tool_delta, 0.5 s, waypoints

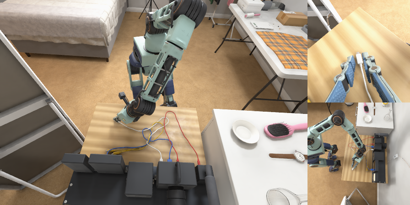R -152 676 418, -51 81 31, 51 0 86, 20. Camera 735, 4 79 61, 100 -6 0

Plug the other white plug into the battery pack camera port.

R485497531501500499500
